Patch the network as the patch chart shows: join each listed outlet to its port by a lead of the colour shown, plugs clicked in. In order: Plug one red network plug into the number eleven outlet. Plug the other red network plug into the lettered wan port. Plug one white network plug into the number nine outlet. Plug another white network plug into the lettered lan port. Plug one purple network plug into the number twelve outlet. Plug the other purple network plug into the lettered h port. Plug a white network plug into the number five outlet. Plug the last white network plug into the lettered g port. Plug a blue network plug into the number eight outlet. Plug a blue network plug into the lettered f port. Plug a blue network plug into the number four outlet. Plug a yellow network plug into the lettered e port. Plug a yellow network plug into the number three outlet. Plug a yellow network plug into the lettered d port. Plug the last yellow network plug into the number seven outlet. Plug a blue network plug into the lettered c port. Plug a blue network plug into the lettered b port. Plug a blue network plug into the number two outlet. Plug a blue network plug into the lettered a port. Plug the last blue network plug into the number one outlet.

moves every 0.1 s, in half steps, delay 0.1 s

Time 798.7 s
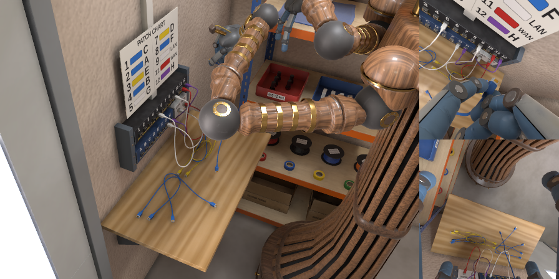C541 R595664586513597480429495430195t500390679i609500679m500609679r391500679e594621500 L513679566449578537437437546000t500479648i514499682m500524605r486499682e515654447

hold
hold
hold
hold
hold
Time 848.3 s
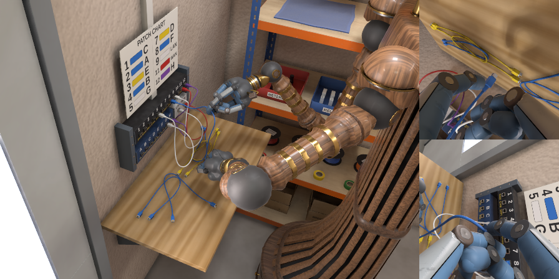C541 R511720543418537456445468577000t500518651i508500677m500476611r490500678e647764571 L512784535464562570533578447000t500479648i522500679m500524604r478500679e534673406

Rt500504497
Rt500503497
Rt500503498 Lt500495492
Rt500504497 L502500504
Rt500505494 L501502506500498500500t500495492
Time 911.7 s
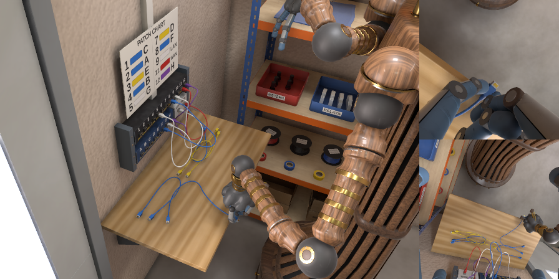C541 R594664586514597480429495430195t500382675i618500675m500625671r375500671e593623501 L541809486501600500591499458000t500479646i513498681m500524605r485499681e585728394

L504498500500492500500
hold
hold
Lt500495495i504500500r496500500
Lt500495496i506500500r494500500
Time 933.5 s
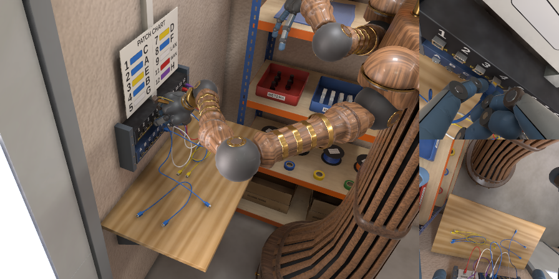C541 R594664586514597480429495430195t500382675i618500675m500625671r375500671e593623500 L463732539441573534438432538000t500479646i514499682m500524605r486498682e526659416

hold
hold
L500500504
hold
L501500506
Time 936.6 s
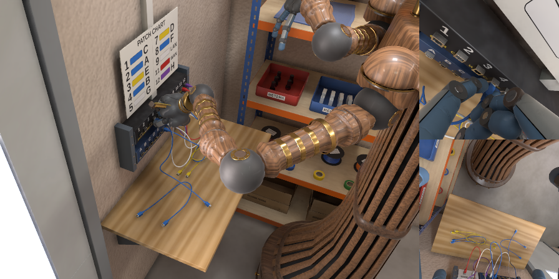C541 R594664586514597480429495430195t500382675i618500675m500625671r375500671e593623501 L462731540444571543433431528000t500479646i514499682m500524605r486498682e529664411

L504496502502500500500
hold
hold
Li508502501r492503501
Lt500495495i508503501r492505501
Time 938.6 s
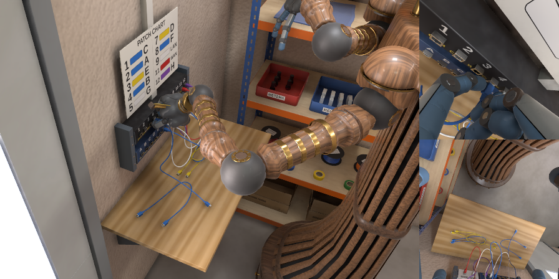C541 R594664586514597480429495430195t500382675i618500675m500625671r375500671e593623500 L463731540445571544433431527000t500479648i520500679m500524605r483502679e529665410

L510500503501492488500r500499500
L510502501501492484500t500495492
L508504499500492482500i500499499
L506504499501492484500t500495494
L504502502501494488500t500495495i500499500
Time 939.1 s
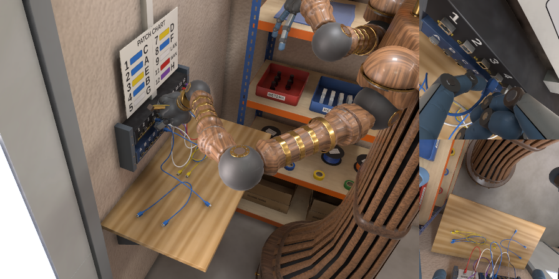C541 R594664586514597480429495430195t500382675i618500675m500625671r375500671e593623500 L464733540452578541422441521000t500479646i520500679m500524604r483500679e528663412

Lt500495495
Lt500495496i500500501
hold
hold
L504498502t500495491i492500499r509500498
Lt500495492
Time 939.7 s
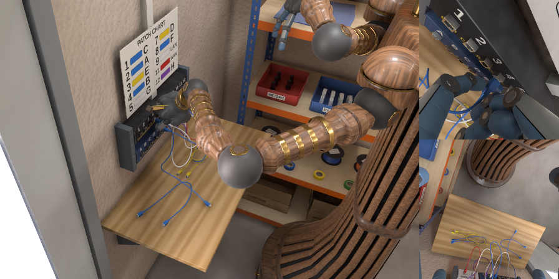C541 R594664586514597480429495430195t500382675i618500675m500625671r375500671e593623500 L465733540455579541420444519000t500479648i520500679m500524605r483500679e528662413

Lt500495492i492501499r509500497
Li492501499r511500496
Li492502498r512500495
Lt500495494i490502496r512500494
Lt500495495i490502496r515500491
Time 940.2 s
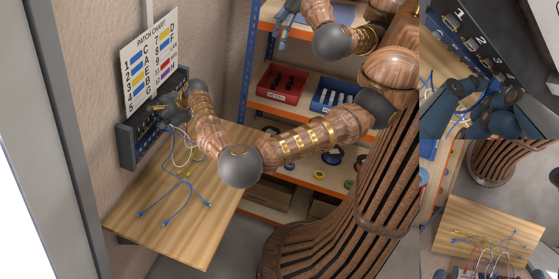C541 R594664586514597480429495430195t500382675i618500675m500625671r375500671e593623500 L465733540455579541420444519000t500479646i516499682m500524604r489500679e528662413

Lt500495496r516501490
Lt500495496r516501490
hold
hold
hold
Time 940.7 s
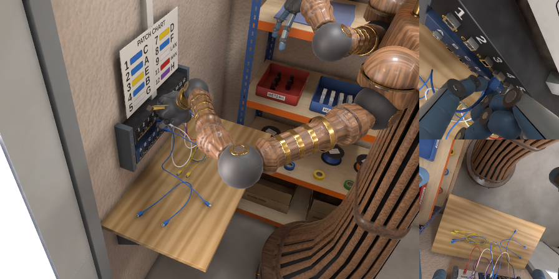C541 R594664586514597480429495430195t500382675i618500675m500625671r375500671e593623500 L465733540455579541420444520000t500479649i517500682m500524605r491499678e528662413

Lt500495492i508500501r492500501
hold
Li508501501
Lt500495494i505501500r492501501
Li497500497r497501500
Lt500495495i493500496r499501500
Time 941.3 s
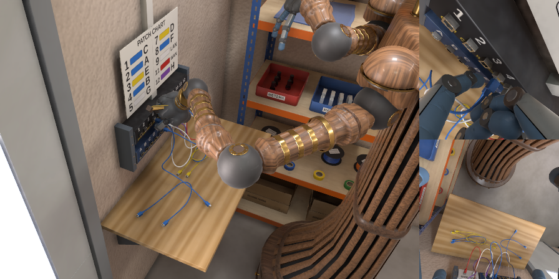C541 R594664586514597480429495430195t500382675i618500675m500625671r375500671e593623500 L465733540455579541420444520000t500479647i524500683m500524604r483499679e527662413

Lt500495496
Lt500495495
Lt500495492
Lt500495492
Lt500495492
Li498500499
Lt500495494i497499499
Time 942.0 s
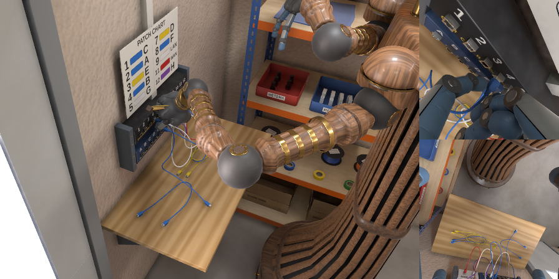C541 R594664586514597480429495430195t500382675i618500675m500625671r375500671e593623500 L465733540455579541420444519000t500479646i518500679m500524605r482500679e527662413

L506498499
L506498497t500495495i496499498
L506498497t500495496i498500499
L508496497t500495494i501500500
Lt500495492
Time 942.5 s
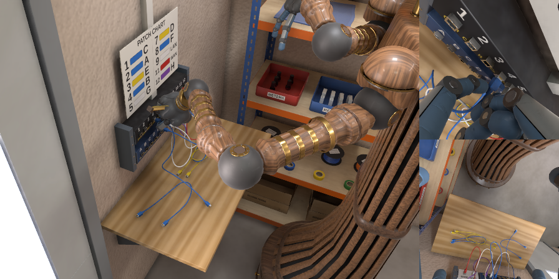C541 R594664586514597480429495430195t500382675i618500675m500625671r375500671e593623500 L465733539455579541420444519000t500479648i515499678m500524605r482500679e528662412

hold
Lt500495492
hold
Lt500495494i492501499r508500499
Lt500495495
Lt500495495i491500498r508500498
Lt500495496i489500496r509501497
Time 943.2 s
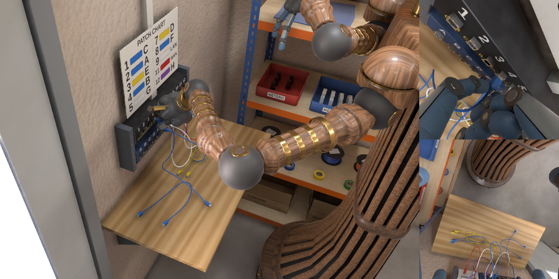C541 R594664586514597480429495430195t500382675i618500675m500625671r375500671e593623500 L466733539455579541420444519000t500479646i512500678m500524604r487500678e528662412

Li488500495r511501496
Li486500493
Lt500495492i484500490r514501493
Lr516502490
Lt500495492
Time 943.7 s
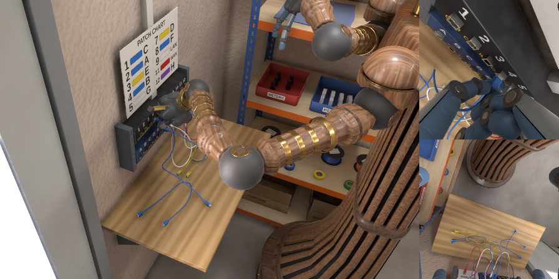C541 R594664586514597480429495430195t500382675i618500675m500625671r375500671e593623500 L466733539455579541420444519000t500479648i510500679m500524605r488500680e528662412

Lr516502490
hold
hold
L500500502
L498500504
L494500505
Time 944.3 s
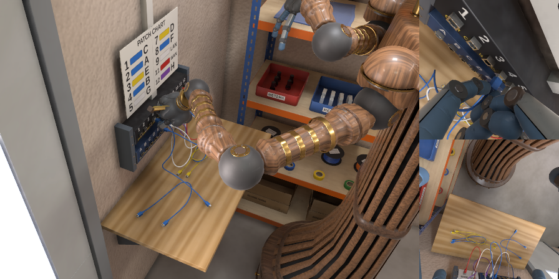C541 R594664586514597480429495430195t500382675i618500675m500625671r375500671e593623500 L466733539455579541420444519000t500479646i510500679m500525604r489500679e528662412

L492498505
L490498505
L487498507
L485498507
L484498505
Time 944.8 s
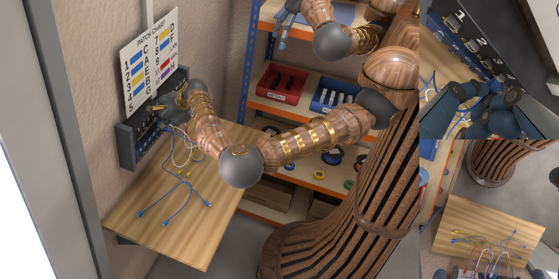C541 R595664586514597480429495430195t500382675i618500675m500625671r375500671e593623501 L465733540455580541419444520000t500479646i510495678m500524605r489495679e527662413

L484498505
L482498506i492510495r511510494
L481498508t500495495i489512493r516512491
L479500508i485512491r516512490
L479500508t500495496i484512490r516512490
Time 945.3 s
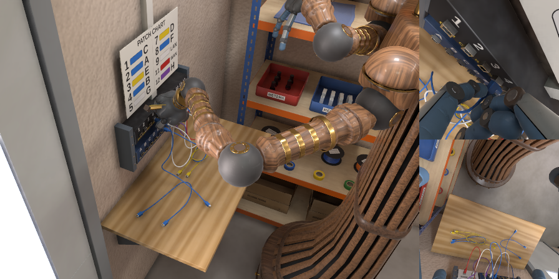C541 R595664586513597480429495430195t500382675i618500675m500625671r375500671e593623501 L463732540456580541419445520000t500479647i511493678m500525604r489492678e527661414

L477500508t500495495
Lt500495492
hold
hold
hold
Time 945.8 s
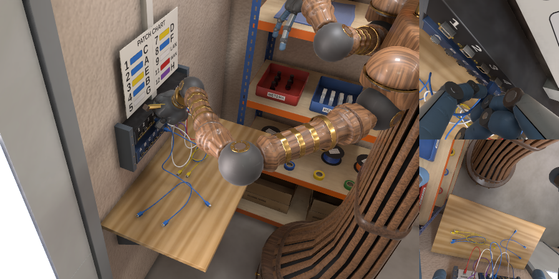C541 R595664586513597480429495430195t500382675i618500675m500625671r375500671e593623501 L462732540456580541419445520000t500479646i510492677m500524605r489491678e527661415

L485502507
L492504505
L500504502
L508502501
L510500501
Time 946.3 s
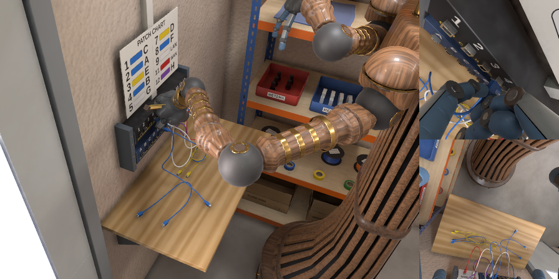C541 R594664586514597480429495430195t500382675i618500675m500625671r375500671e593623501 L463732540456580541419445520000t500479646i510496677m500525604r489495678e527661414

L510498501
L508498501t500495493i493500497r508501497
Li489498496r511500495
Li490495496r512498495
Li488495495r514498493
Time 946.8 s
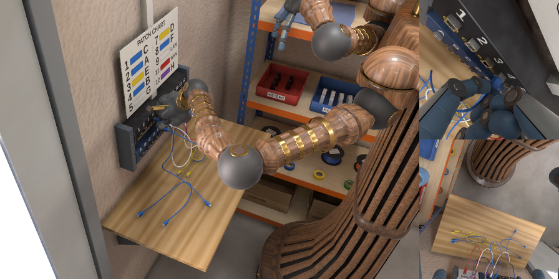C541 R594664586514597480429495430195t500382675i618500675m500625671r375500671e593623501 L465733539455579541420444520000t500479645i511501679m500524605r489500679e528662413

Li484495490r516498490
Lt500495495r516500490
hold
Lt500495496i504500501r496500501
Lt500495496i506500501r493500501
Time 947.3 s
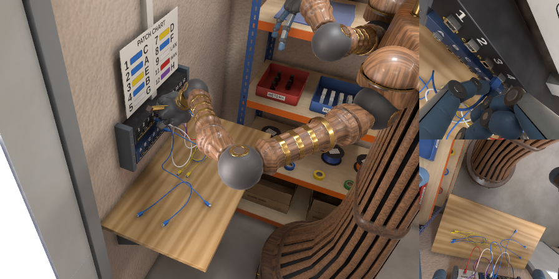C541 R594664586514597480429495430195t500382675i618500675m500625671r375500671e593623500 L465733539454579541420444519000t500479646i511499679m500525604r490498679e528662413

Lt500495496i508500501r492500501
Lr495500501
Lt500495492i500501500r500501500
Li497501499r502501499
Lt500495492i496501499r503501499
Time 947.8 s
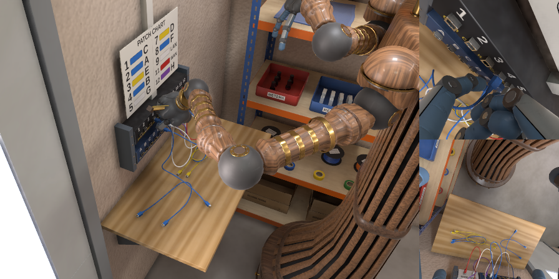C541 R594664586514597480429495430195t500382675i618500675m500625671r375500671e593623500 L465733539455579541420444519000t500479648i519499680m500524605r483499680e528662412

Lt500495493
hold
Lt500495494
Lt500495495
Lt500495496
Lt500495496
L504496502
L508492499t500495492
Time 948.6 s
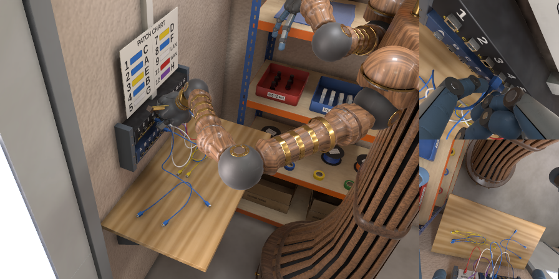C541 R594664586514597480429495430195t500382675i618500675m500625671r375500671e593623500 L465733539455579541420444519000t500479648i515500679m500524605r486500679e528662412

L514486497
L523480492t500495492
L535472489t500495493
L551464481
L564460478t500495495e519472466
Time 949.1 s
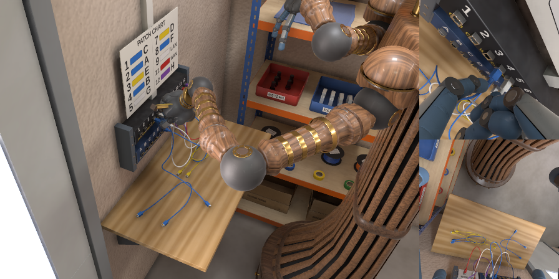C541 R594664586514597480429495430195t500382675i618500675m500625671r375500671e593623500 L468730538454579541420444519000t500479646i515500679m500524605r486500679e529660409

L576464477
L583470485500500498500t500495496
L582480501
L582494523
L578508547t500495492
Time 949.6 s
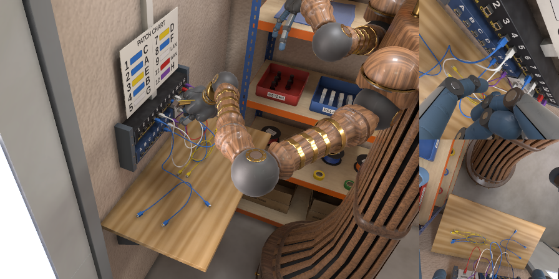C541 R594664586514597480429495430195t500382675i618500675m500625671r375500671e593623501 L487720532454579541420444519000t500479648i515500679m500524605r486500679e534655402

L576518562
L570524564502502502500t500495492
L564526561505502506500
L555524549509504511500
L546524538515506515500
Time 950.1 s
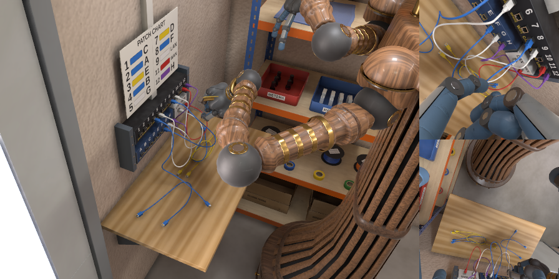C541 R594664586514597480429495430195t500382675i618500675m500625671r375500671e593623501 L509725548453578543421442519000t500479646i515500679m500524605r486500679e526663416

L535524527520506520500t500495495
L528522520524508524500t500495496
L526522518524510524500t500495496
L524524518524512524500
L522524518524514524500t500495492
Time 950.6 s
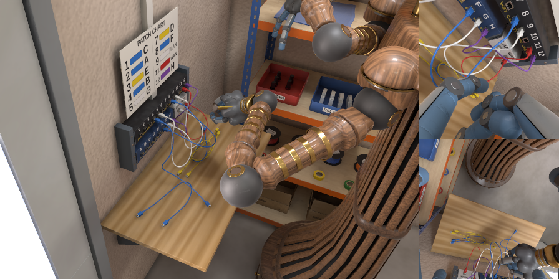C541 R594664586514597480429495430195t500382675i618500675m500625671r375500671e594623500 L517731556444558559434426511000t500479648i515500679m500524605r486500679e531685414

L524524518524514524500
L524524518524516524500t500495492
L522524518524520524500t500495493
L522526518522522524500
L522526518520522522500t500495495
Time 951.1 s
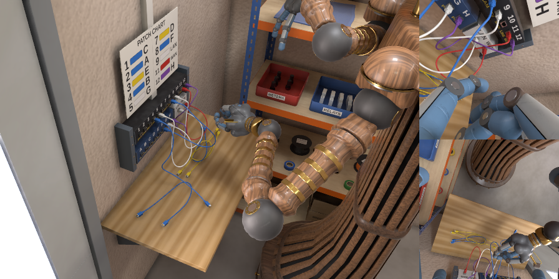C541 R594664586514597480429495430195t500382675i618500675m500625671r375500671e593623501 L523737561443533575452413502000t500479646i515500679m500524605r486500679e548706405

L520526520518524521500
L520528522514526521500t500495496
L520528522512528521500
L520528522510530521500
L518530522506532520500t500495492
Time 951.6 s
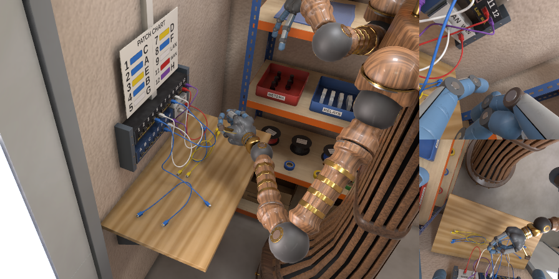C541 R594664586514597480429495430195t500382675i618500675m500625671r375500671e593623501 L529743567458509590470405495000t500479648i515500679m500524605r486500679e569725401

L518530524502532518500
L516528525500530518500t500495492
L516528525497530516500
L516530527491532517500
L518530526487530515500t500495495
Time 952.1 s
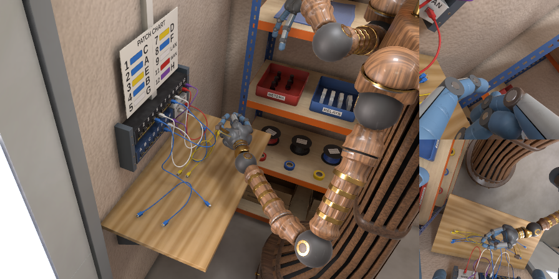C541 R594664586514597480429495430195t500382675i618500675m500625671r375500671e593623501 L536752575488500599489401499000t500479646i515500679m500524605r486500679e590745412

L521530528485528515500
L521532528481528516500t500495496
L521534528477526514500
L521534528475524512500
L523532528473520512500t500495492
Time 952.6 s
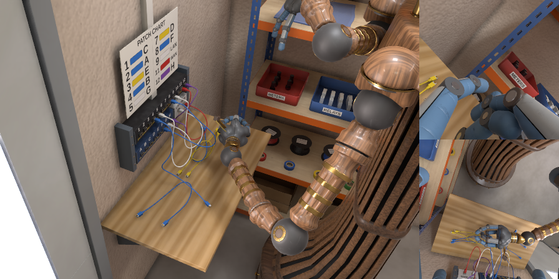C541 R594664586514597480429495430195t500382675i618500675m500625671r375500671e593623500 L541761582512514598504401513000t500479648i515500679m500524605r486500679e569738418

L523530528473518512500
L521530528471516511500t500495492
L520530526469514511500e387394562
L522528526467512513500e408408572
L525528528465510513500e423420581
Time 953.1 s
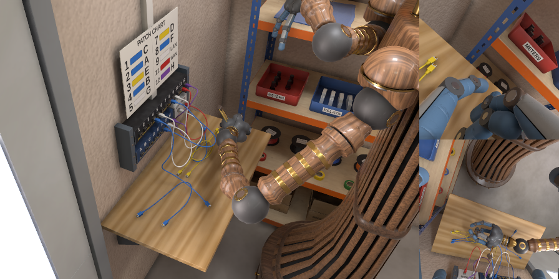C541 R594664586514597480429495430195t500382675i618500675m500625671r375500671e593623500 L547771589527540588519409536000t500479646i515500679m500524605r486500679e538714430

L525526528465508511500t500495495e432422590
L522526526465506511500t500495496e444428595
L520526526465504511500t500495496
L522526526465502511500
L522524526465502513500t500495492
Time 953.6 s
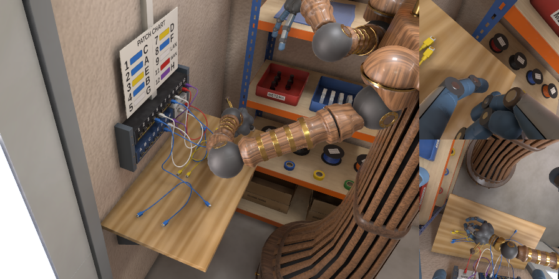C541 R594664586514597480429495430195t500382675i618500675m500625671r375500671e594623500 L553782597527571565533430563000t500479648i515500679m500524605r486500679e522695455

L520524526465500513500
L522522526465498513500t500495492
L522520526465498515500t500495493
L522518526465496515500t500495494
L520516524465496515500
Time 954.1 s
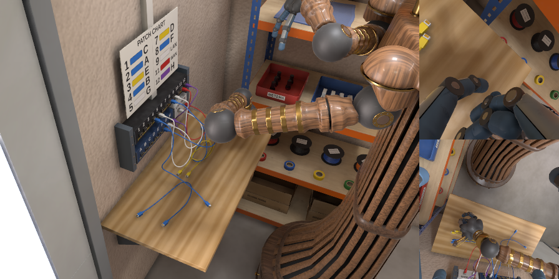C541 R594664586514597480429495430195t500382675i618500675m500625671r375500671e594623500 L558789603518591538539458582000t500479646i515500679m500524605r486500679e519686483

L522516524467496515500t500495495
L516514527469494515500t500495496
L502514528471494513500
L485512529477496510500
L461508532485498507500t500495492
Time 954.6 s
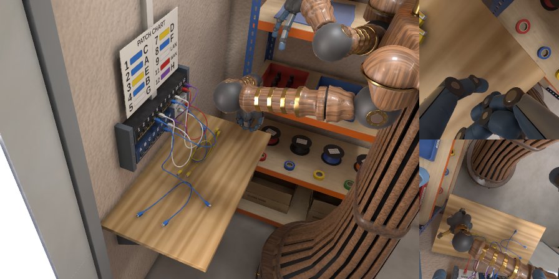C541 R594664586514597480429495430195t500382675i618500675m500625671r375500671e594623500 L561794609504599509538490592000t500479649i515500679m500524605r486500679e527681513

L439506534491500507500
L421506537t500495492
L409506538
L403504539
L409504538
